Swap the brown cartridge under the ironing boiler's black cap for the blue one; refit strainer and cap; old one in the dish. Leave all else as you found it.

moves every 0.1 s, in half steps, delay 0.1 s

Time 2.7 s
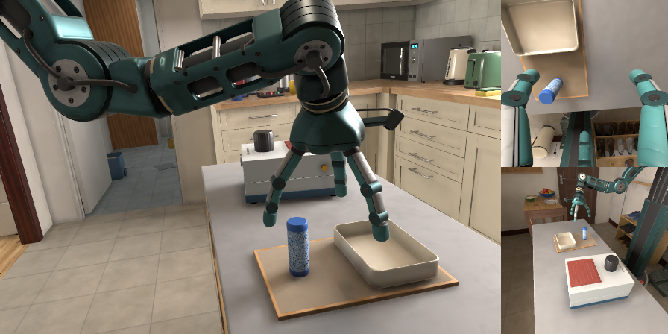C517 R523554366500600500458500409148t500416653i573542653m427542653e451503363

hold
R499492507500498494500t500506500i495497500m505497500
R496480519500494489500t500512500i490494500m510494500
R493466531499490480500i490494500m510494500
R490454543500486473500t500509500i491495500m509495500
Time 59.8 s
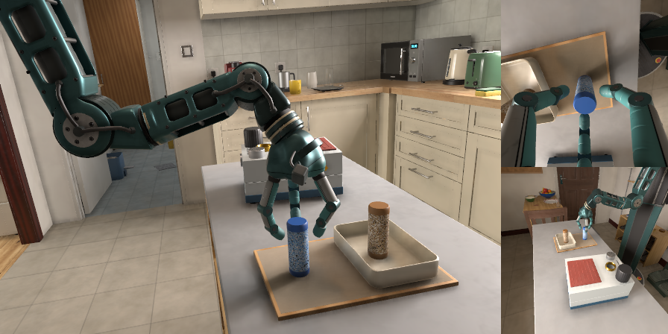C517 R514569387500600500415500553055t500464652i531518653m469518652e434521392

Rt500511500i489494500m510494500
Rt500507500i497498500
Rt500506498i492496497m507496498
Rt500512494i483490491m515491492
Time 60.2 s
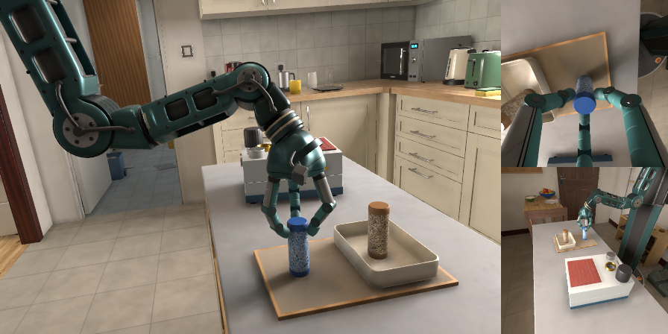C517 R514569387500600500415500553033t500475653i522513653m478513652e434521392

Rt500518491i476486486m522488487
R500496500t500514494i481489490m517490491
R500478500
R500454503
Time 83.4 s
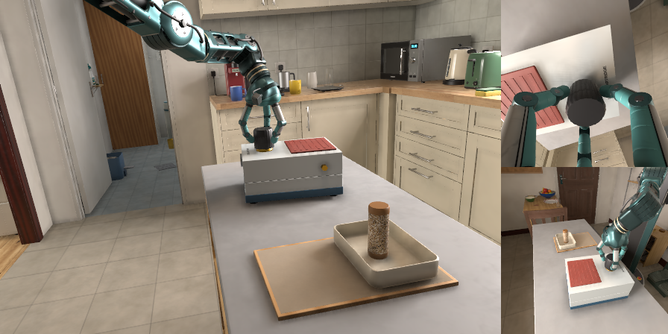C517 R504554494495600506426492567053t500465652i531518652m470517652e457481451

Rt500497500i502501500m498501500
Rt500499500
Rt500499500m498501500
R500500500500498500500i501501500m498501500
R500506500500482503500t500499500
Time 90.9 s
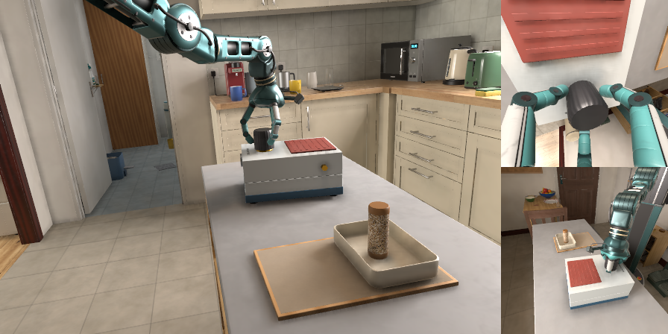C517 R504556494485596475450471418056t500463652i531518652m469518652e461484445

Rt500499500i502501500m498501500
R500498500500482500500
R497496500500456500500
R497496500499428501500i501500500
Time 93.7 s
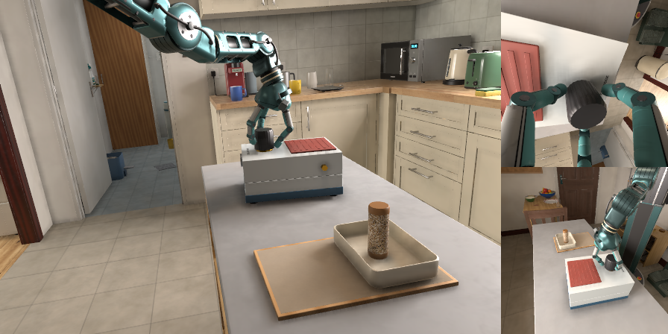C517 R504555494471596505406470518063t500460653i534520652m466520652e462483445

R497500503500388500500
R500500503500406500500
R501500501501430499500
R500502500501460499500
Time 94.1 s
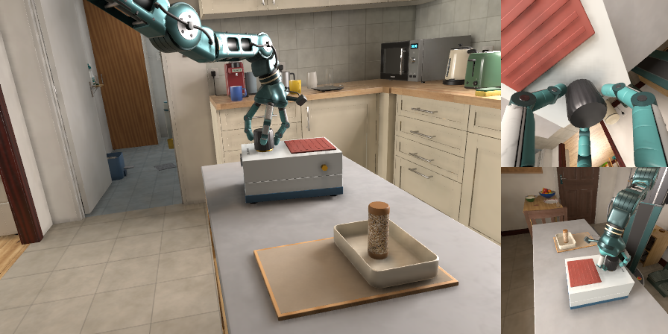C517 R504555494475596484419471449063t500460653i534520652m466520652e462483445

R500500500500486500500
hold
hold
hold
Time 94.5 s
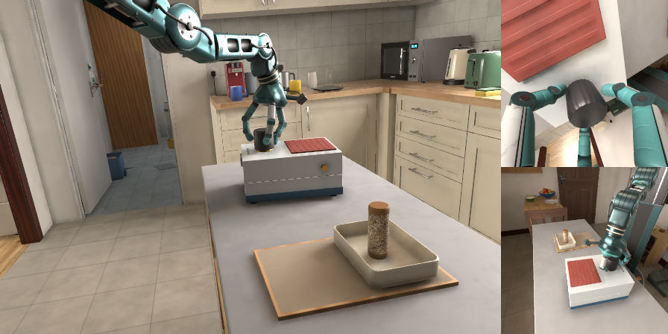C517 R504555494477596482425471440063t500460653i534520652m466520652e461483445

hold
R500502500
R500504500
hold
R500502500
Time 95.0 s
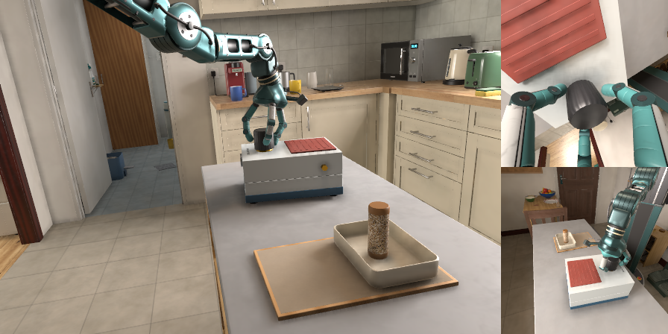C517 R504556494477596482425471440063t500460653i534520652m466520652e462483445

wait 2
Rt500504500i498499501m502499501
Rt500506500i496498501m504498501
Ri496498500m504498500
Rt500501500i495497500m505497500
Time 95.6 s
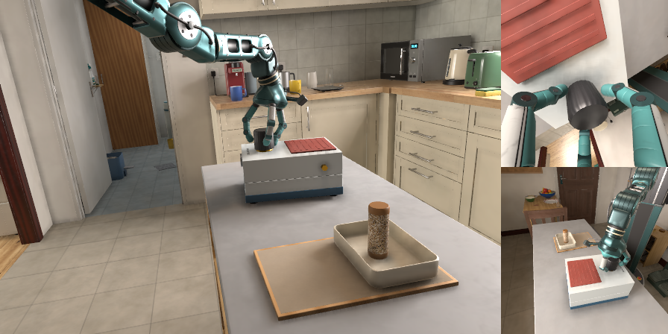C517 R504556495477596482425471440059t500463653i533519653m467519653e462483446

Rt500502499i499499499m501499499
Rt500516495i482490493m518490493
Rt500529488i468481483m532481483
Rt500536483i460477474m540477474
R500498500500504500500
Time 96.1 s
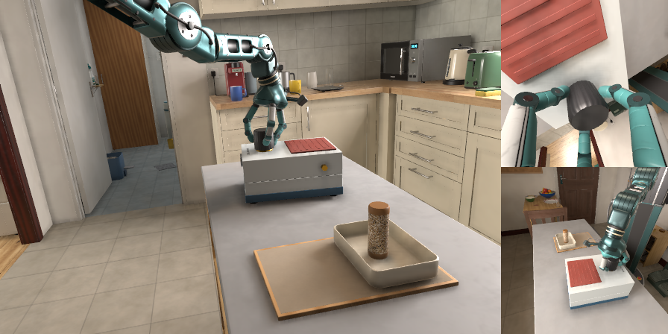C517 R504556495477596482425471441050t500466652i529517652m471517652e462483445

R501498499500520500500
R501498499499544501500
R501498496499576501500
R501498496499600501500
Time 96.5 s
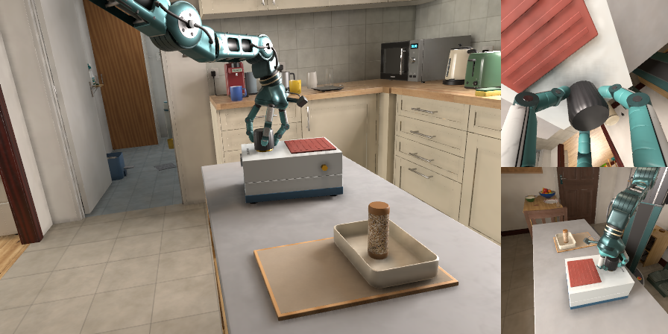C517 R505556495474596488413471460050t500467652i529516652m471517652e462482446

R500498494500610500500
R498498493500614500500
R497498494500616500500
R496498496500616503500
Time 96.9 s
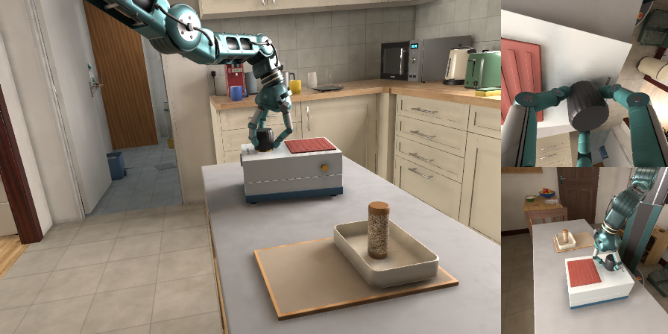C517 R505556494473596511411471536050t500467651i528516652m471517652e462484445

R497498497500616503500
R496498499500616503500
R496498499500614500500
R494498500500614500500
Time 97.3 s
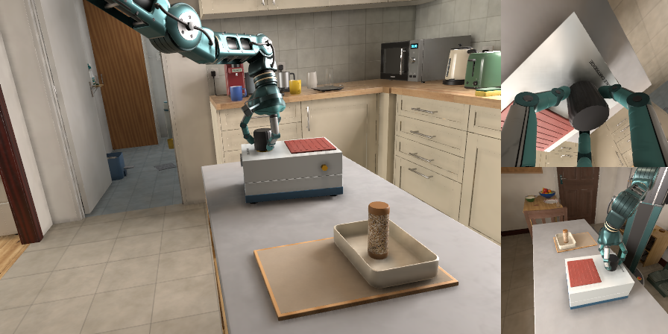C517 R504556494491596528470471591050t500467651i528516652m471517652e462483445

R496498502501614501500
R496498502501614501500
R497498503501616501500
R499498504500616500500
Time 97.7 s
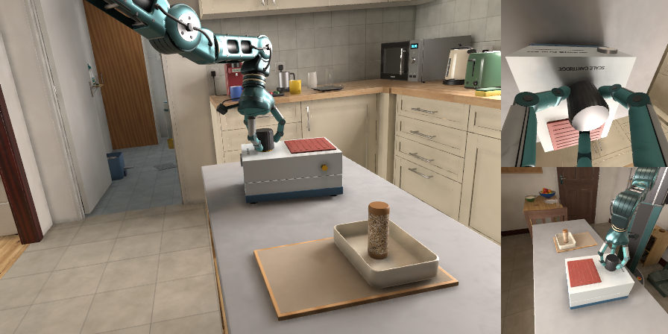C517 R504557494515596525549471582050t500467651i528516652m471517652e461484445

R499498504501616499500
R499498504501616499500
R502498504503616500500
R502498504501616499500
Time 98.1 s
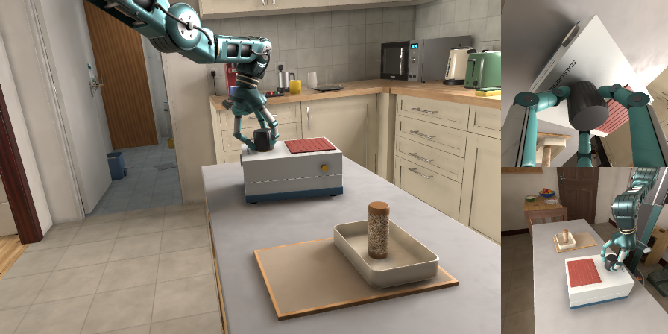C517 R504557494529596504594471516050t500467651i528516652m471517652e461483446

R503496506501614499500
R504498504500616500500
R504498504500616500500
R506496503500616497500
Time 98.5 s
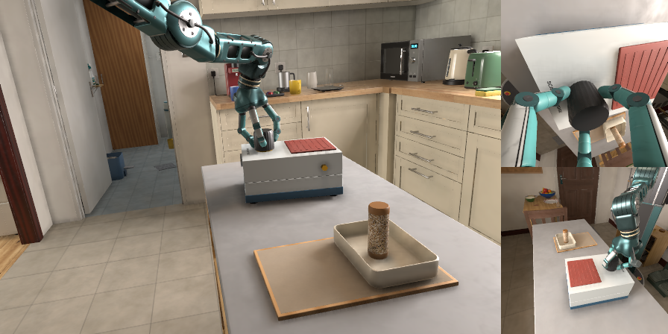C517 R504557495521596481573471438050t500467651i528516652m471517652e462482446

R504496501500614497500
R506496500499614499500
R506496500499614499500
R504496498499606499500
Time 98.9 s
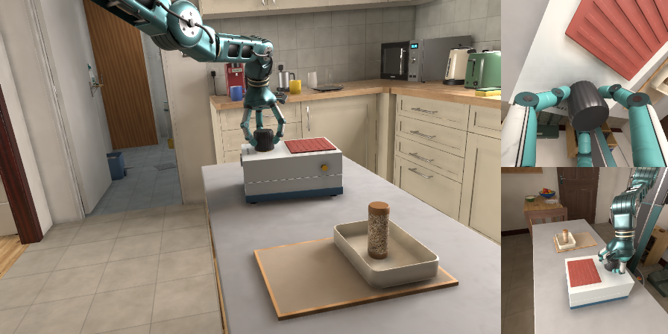C517 R504557495500596471502471404050t500467651i528516652m471517652e462482446

R504496498501582499500
R501496499500556500500
R501496499499528499500
hold
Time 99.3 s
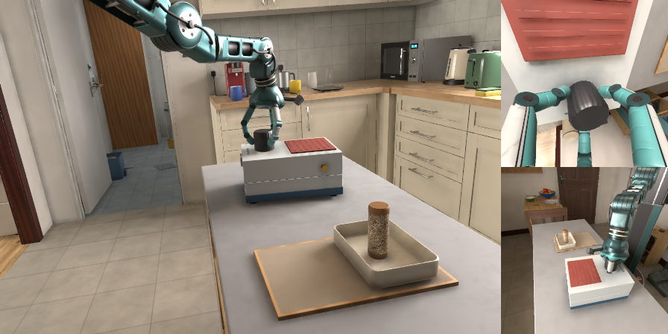C517 R504557495485596476451471417050t500467651i528516652m471517652e462483445

Rt500532485m540477474
hold
Rt500524491i470483485m530483485
Rt500507498i491495497m509495497
Rt500499500i501500500m499500500
Rt500499500
Rt500499500i501501500m499501500
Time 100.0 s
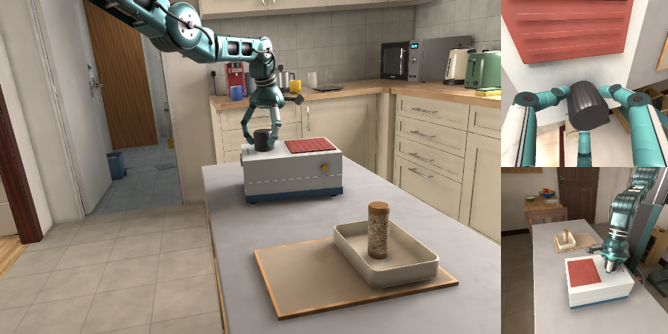C517 R504557495485596476450471418052t500465652i529517652m470517652e462483446

Rt500498500i501501500m499500500
Rt500497500i502501500m499501500
hold
Rt500500499
Rt500501500
R499500501499494501500t500499500i502501500m499501500
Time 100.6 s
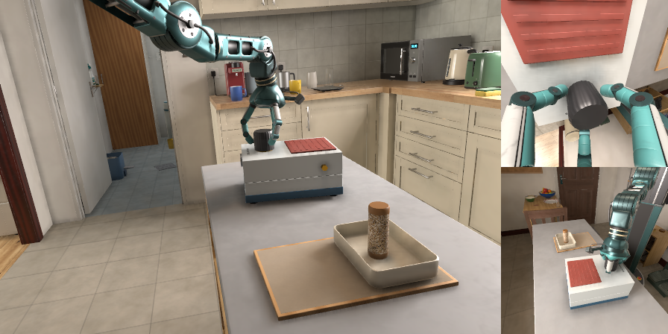C517 R505556495485596475451471418059t500462652i532519652m467519652e462482446

R499498501500474500500
R497496500500450500500t500498501
R494498497500420500500
R494498500500398500500
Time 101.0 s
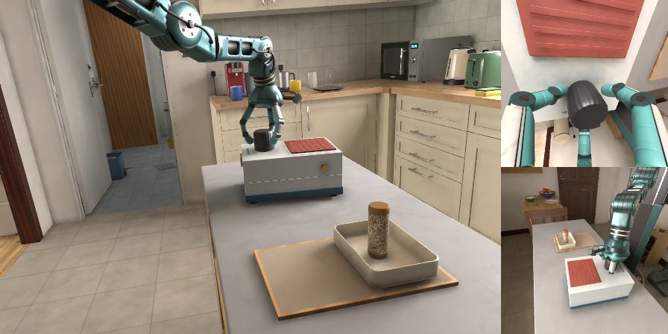C517 R504556495490596472467471410061t500461652i534519652m466519652e462482446

R496500499500388500500
R496500499499386501500
R497500497499386501500
R499500499501386501500
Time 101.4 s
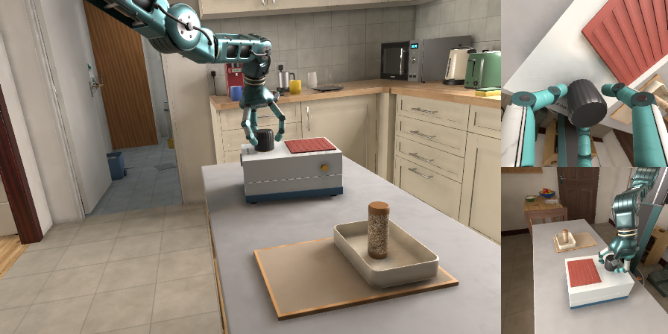C517 R504556494513595473542470414062t500460653i534520652m466519652e461483446

R498500496501388501500
R498500496500388500500
R500500494500386500500
R500498497500386500500
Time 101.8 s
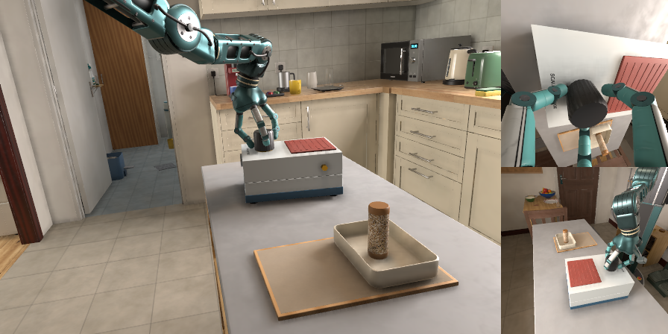C517 R504556494528596492592471474062t500460653i534520652m466519652e461484445

R501498496500388500500
R501500496500386500500
R501500496500386500500
R501500499499386499500
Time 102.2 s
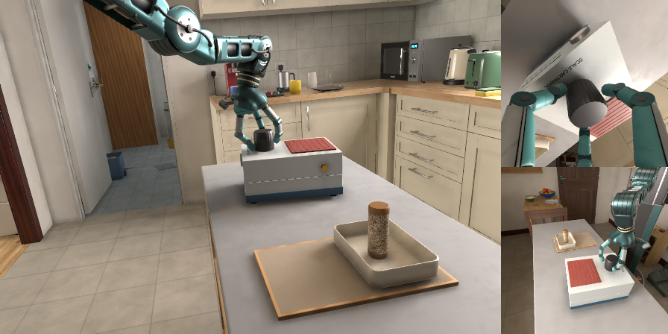C517 R504556494525595517580470552062t500460653i534520652m466519652e461485445

R503500500499386499500
R503500500500386500500
R503498500500386500500
R504498501500386500500
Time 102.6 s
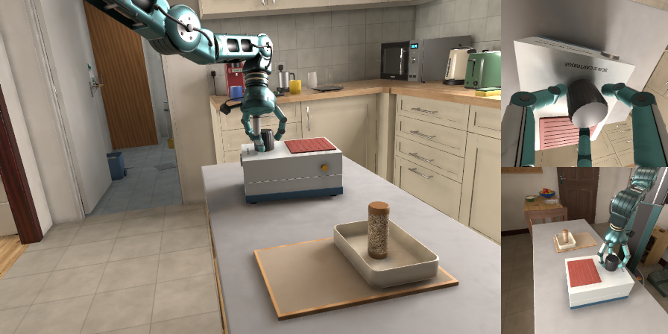C517 R504556494504595530514470594062t500460653i534520652m466519652e461484445

R503500503499388499500
R503500503499388499500
R500500503500386500500
R502500504500386500500
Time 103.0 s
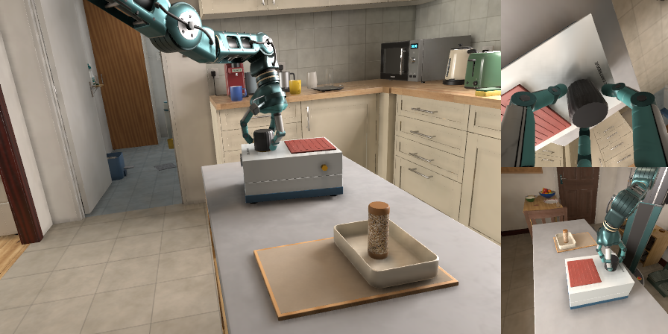C517 R505556494481596522438471573062t500460653i534520652m466519652e462483445

R502502504501386499500
R500500506501386499500
R500500503500388500500
R500500503500394500500
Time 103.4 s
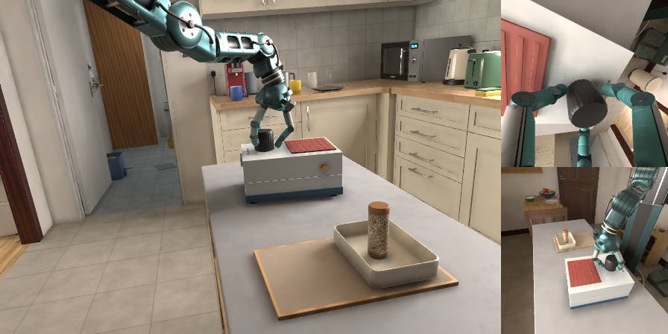C517 R504556494470596500405470501062t500460653i534520652m466519652e462482446

R500500503501414499500
R500500503501438499500
R500500500500468500500
R501500499500490500500
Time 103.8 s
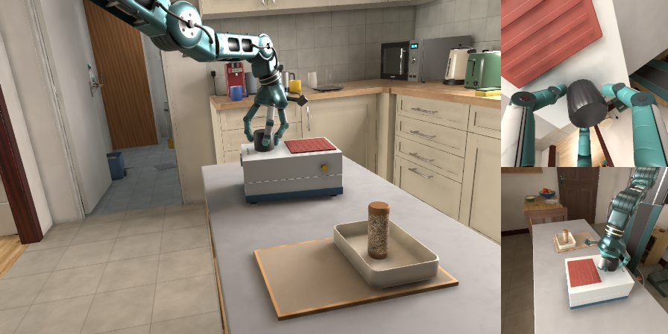C517 R504556495477596483423471443062t500460653i534520652m466519652e462482446

hold
hold
Rt500504500i497498500m503498500
Rt500505500i496498500m504498500
Rt500505500m504498500
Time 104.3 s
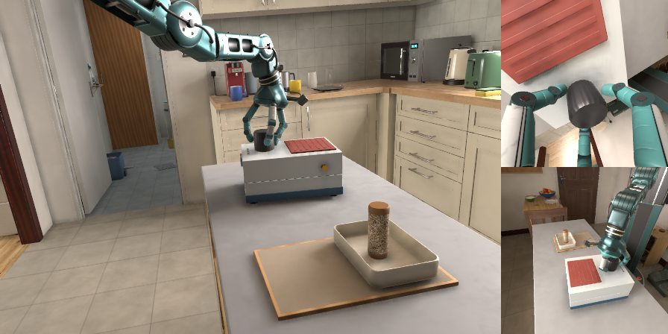C517 R505556495477596482426471440061t500461653i534519652m467519652e462482446

Rt500505500i496498500m504498500
Rt500500499i496498500m500500499
Rt500508497i491495497m510494497
Rt500521492i475486489m526485488
Rt500533485i463479477m539477477
R500498500500504500500t500534484i461477475m541476474
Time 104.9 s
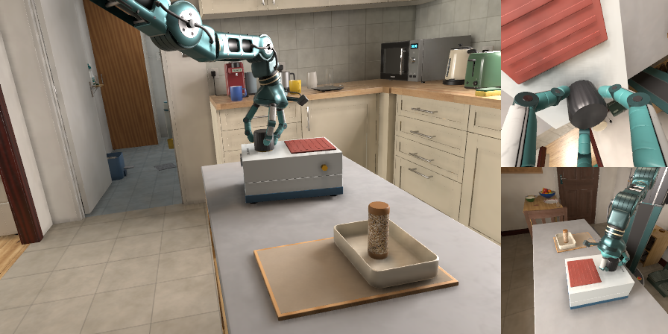C517 R505556495477596482426471440051t500466652i529516652m470517652e462482446

R499498499500522500500
R500498497500546500500i461478475
R498498496500576503500
R498498496500600503500
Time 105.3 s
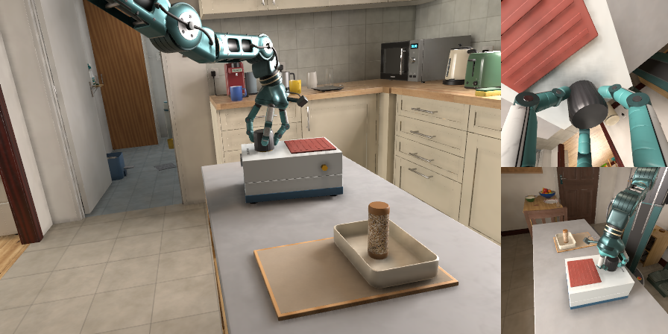C517 R505556495474596488413471460050t500468651i528516652m471517652e462483445

R497498494499612501500
R497498494499616501500
R496498496499616501500
R494498497499616501500
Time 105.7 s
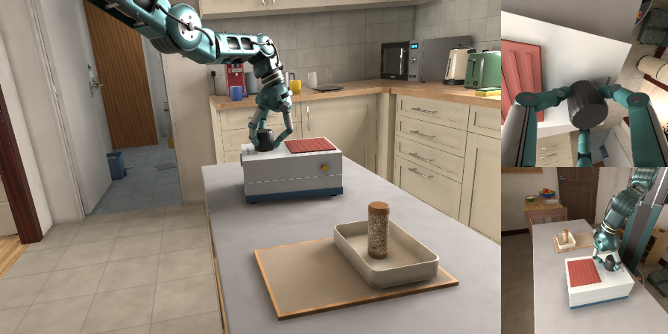C517 R505556494473596512412471537050t500468651i528516652m471517652e462484445

R494498497499616501500
R494498500500616503500
R494498500501616501500
R496496502501616501500
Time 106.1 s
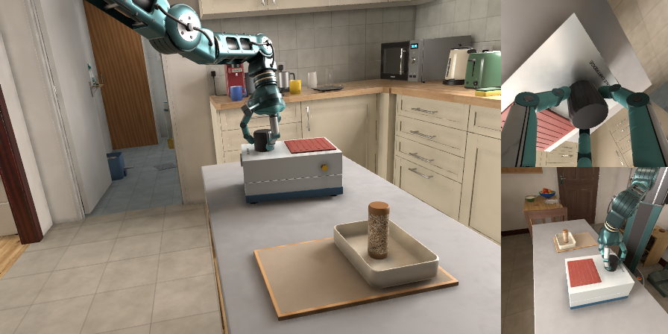C517 R504556494491596528471471591050t500468651i528516652m471517652e461484445

R494496503501616501500
R496498504501616501500
R496498504501616501500
R499496504501616501500
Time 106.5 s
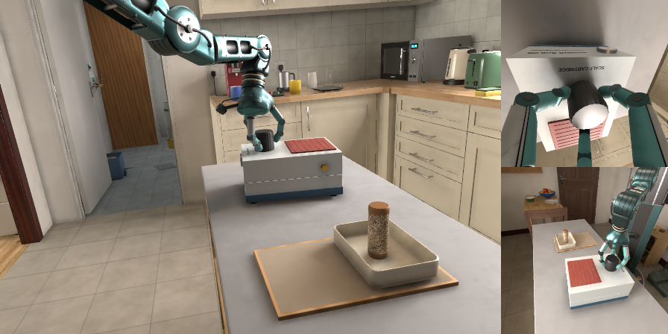C517 R504556494516596524550471581049t500468651i528516652m471517652e461484445

R500496506501616501500
R500498506503616500500
R502498504501616499500
R502496504501616499500
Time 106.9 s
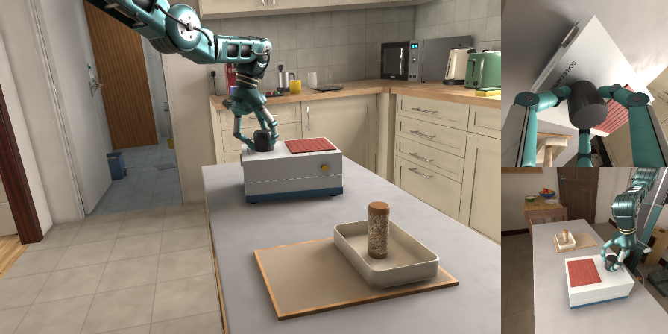C517 R503556494529596504595471514049t500468651i528516652m471517652e461484445

R504496504500616500500t500532485i460478474
R506498503500616500500
R504496501501616499500
R506496500500616497500
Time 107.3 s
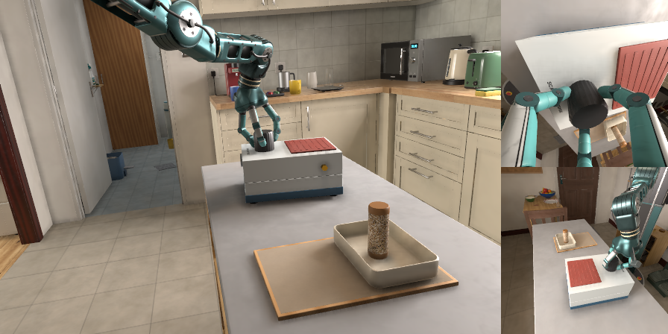C517 R504557495521596480573471438049t500468651i528516652m471517652e462482446

R506498500499612499500
R504496498499602499500
R503496497500580497500
R503496497500558497500
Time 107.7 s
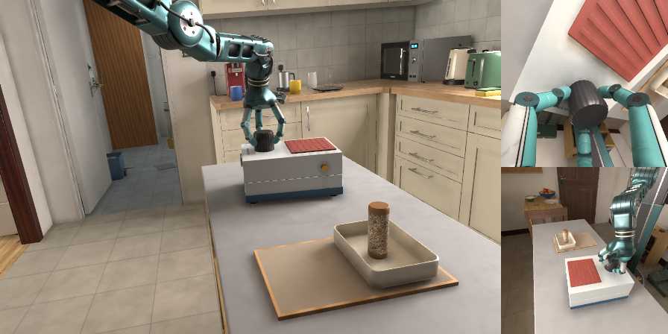C517 R504557495501596471507471405049t500468651i528516652m471517652e462481446

R501496499499546499500i460479474m540477474
R500496497499542499500
R500496497499542499500
R500496497499542499500i460479474
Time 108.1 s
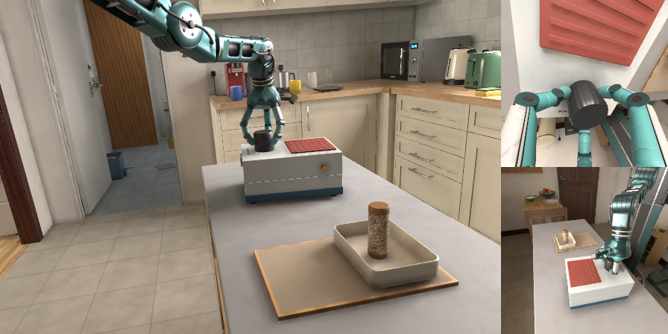C517 R504557495492596473475471408049t500468651i528516652m471517652e462482446

R500496497497542500500t500531486i460479474
R498498496497538500500i460479474m542477472
R497498494499528499500t500528487i460479474m541477473
Ri461479475m542477473
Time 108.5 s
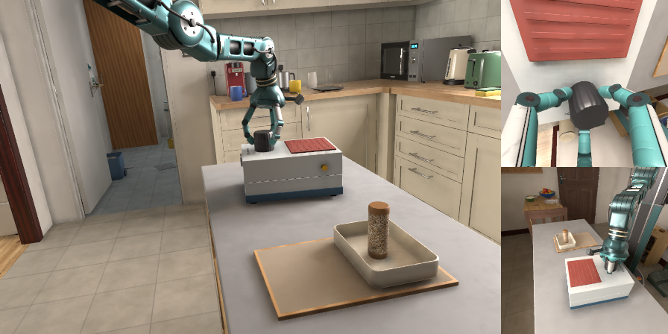C517 R505557495486596475455472415049t500470651i528516651m468518653e462481446

Rt500527488i462481476m543477473
Ri463481477m543476473
Rt500519493i472486486m533482484
R491496498t500506498i491496497m511494497
Rt500499500i500500501m499500500
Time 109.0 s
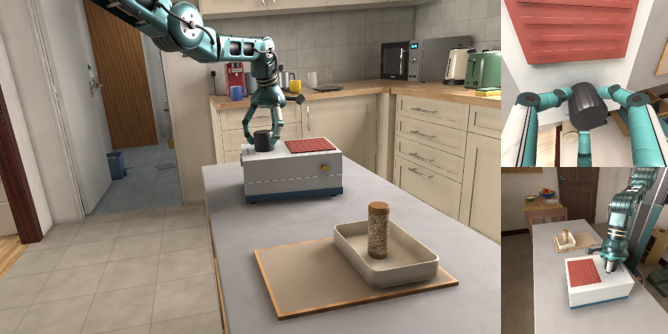C517 R506557495486596476454472416049t500470651i527516651m467519653e462483445

R491496498t500499500i501501500
R491496498t500499500i501501500m499501500
R494496497497504500500t500499500i501500499m498501500
R497494497t500495500i505503500m495503500
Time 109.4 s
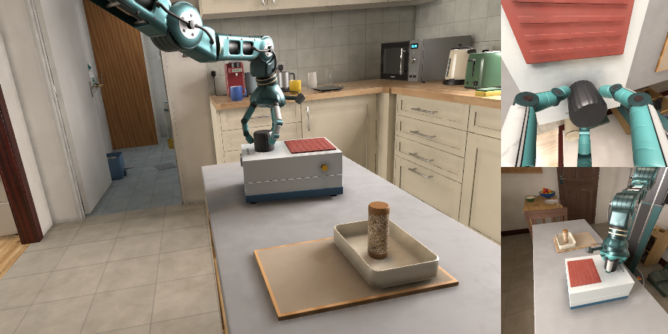C517 R505556495485596476451472417055t500466652i530517652m466519653e462483445

R497478497t500487500i511507500m491505499
R497462497t500478500i517510500m488507499
R500452497t500479500i517510500m485508499
R500444497501500499500t500483500i515509500m486508499
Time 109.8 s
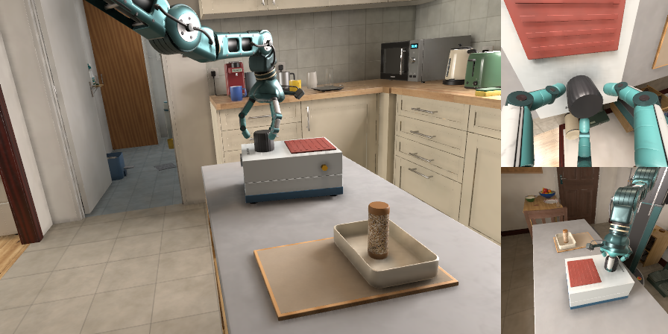C517 R504551495485596475451471418077t500454652i540523652m459524653e461484445

R495436493507496495500m491505500
R488434486511492491500m495503500
R481442477518488484500
R475454471522484479500
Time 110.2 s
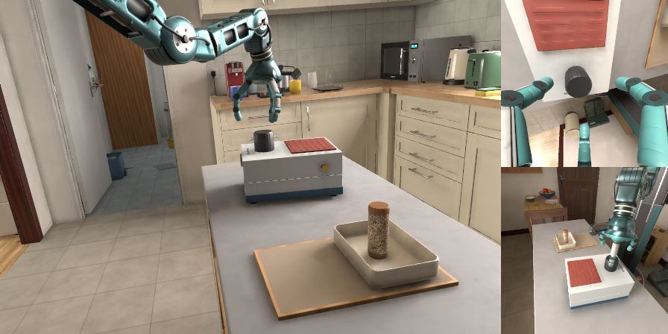C517 R503538494489597480452477415108t500437652i554531652m446531652e458491441

R472460469526482478500
R470464464530478473500
R464470459534474466500
R459474453540470460500
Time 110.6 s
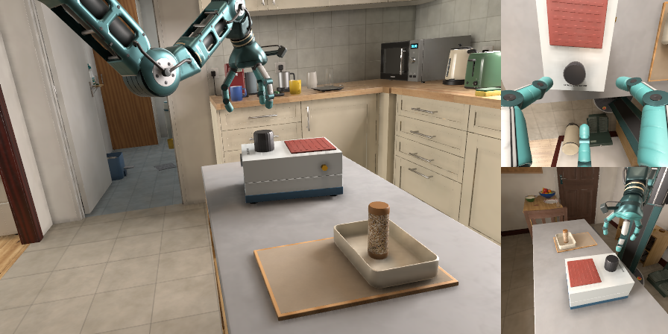C517 R498529487508600500462503408109t500437652i554531652m445532652e449506429

R456472448542468455500
R456474448539470455500
R459476453535472459500
R469480463528478466500
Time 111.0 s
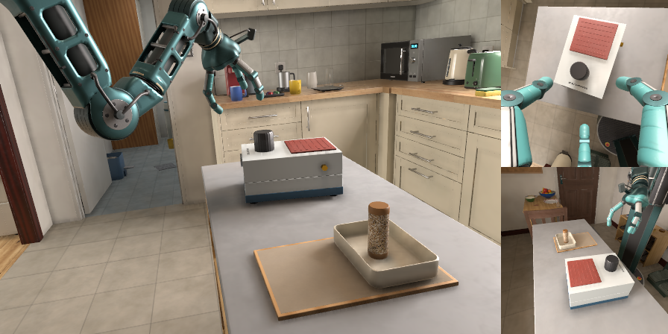C517 R490522478535587533490539409110t500437652i554531652m445532652e431520407

R478486474522484474500
R487494485513490482500
R495498493505494491500
R500498497
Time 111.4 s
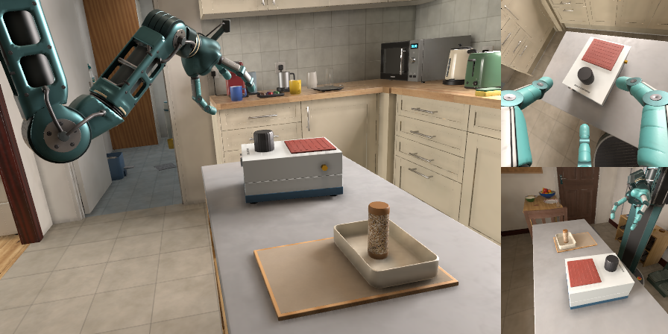C517 R485518472546572552511554416110t500437652i554531652m445532652e417523393

R500500500500500500500
hold
hold
hold
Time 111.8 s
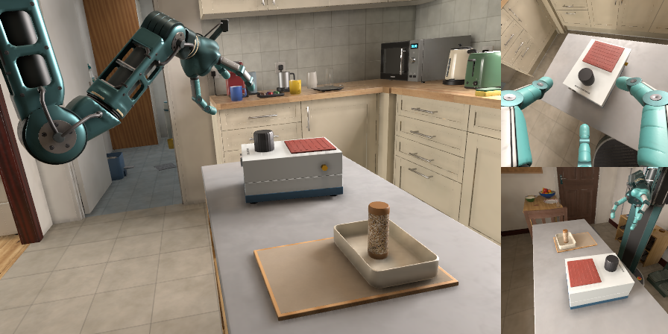C517 R485518472546571553512554417110t500437652i554531652m445532652e417523393

hold
hold
hold
hold
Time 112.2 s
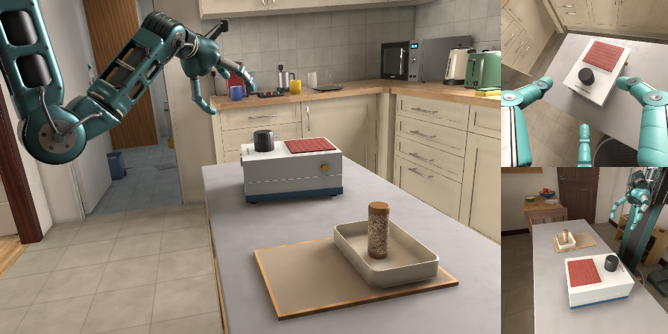C517 R484518472546571553512554417110t500437652i554531652m445532652e417523393

done
